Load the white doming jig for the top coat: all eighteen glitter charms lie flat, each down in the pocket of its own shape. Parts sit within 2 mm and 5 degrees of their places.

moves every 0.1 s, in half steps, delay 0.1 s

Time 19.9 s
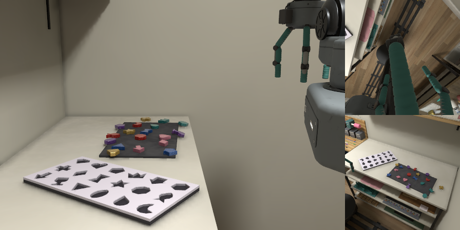C512 R589525492500600501527499596128e588421440

hold
R500504500
R500516500e500516500
R500530500e500532498
R500542500e500542500
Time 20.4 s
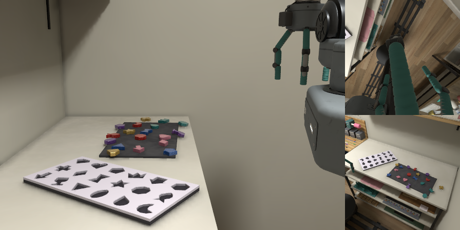C512 R589528491500600501527499596128e588422441

R500552500e499542506
R500550500e499542504
R500544500e500542502
R500540500e500542498
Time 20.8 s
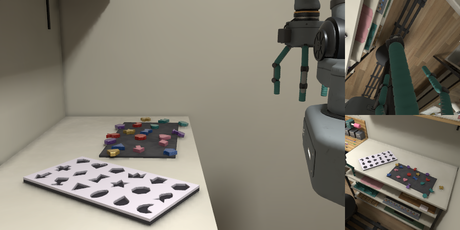C512 R589538492500600501527499596128e588431441

R500542500e500542500
R500540500e500542498
R500542500e500542500
R500540500e500542498
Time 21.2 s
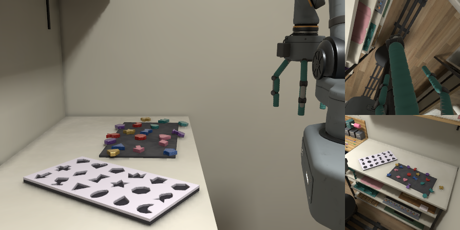C512 R589547492500600501527499596128e588440441

R500538500e500542498
R500530500e499540494
R500516500e499526494
hold
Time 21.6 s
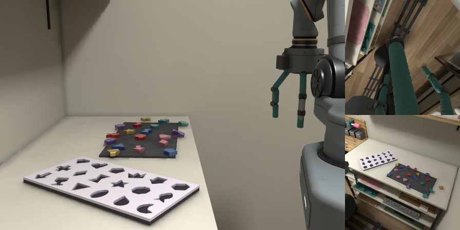C512 R589555491500600501527499596128e588449441

hold
hold
hold
hold
B501498500
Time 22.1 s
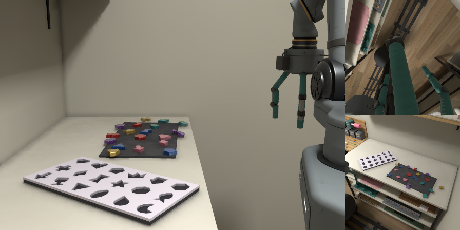C512 R589555492500600501527499596128e588450440

B502492500
B505483500
B508474500
B510466500
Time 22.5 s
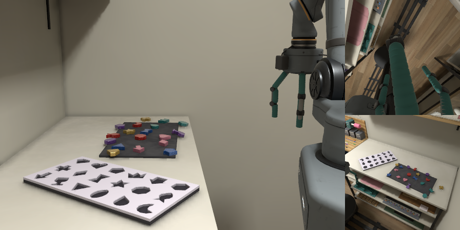C512 R590555495500600501527499596128e588450444

B512459500
B514453500
B516447501
B518442501
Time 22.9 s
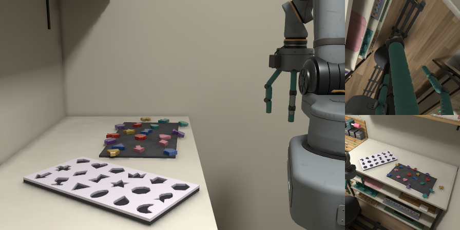C512 R589555512500600501527499596128e588450461

B519439500
B519436500
B520433500
B521432500
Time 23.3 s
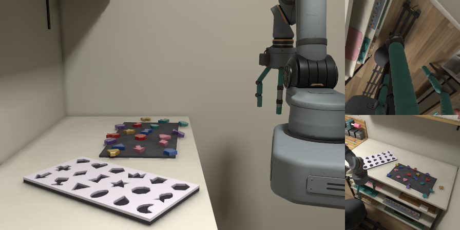C512 R589555540500600501527499596128e588450489

B520432500
B520434501
B520437501
B518440500
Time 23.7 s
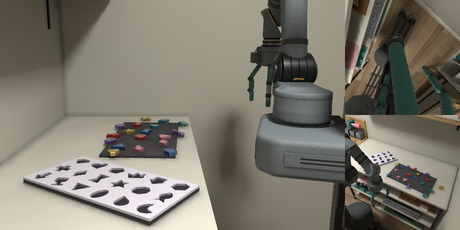C512 R588555571500600501527499596128e587450520

B516444500
B515449500
B513456500
B511463500
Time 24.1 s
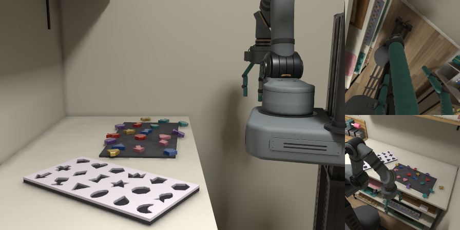C512 R588555597500600501527499596128e587450545

B509470501
B507478501
B504486500
hold
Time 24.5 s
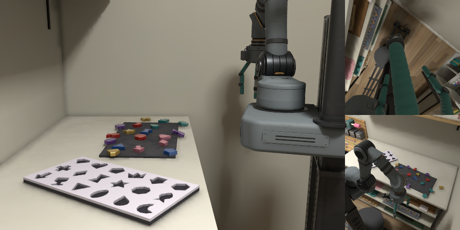C512 R587555611500600500527500596128e586450559

hold
hold
hold
hold
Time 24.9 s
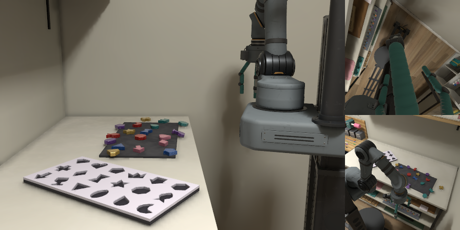C512 R587555612500600501527499596128e586450561

hold
hold
R482504506500504500460
R462508515500506500460
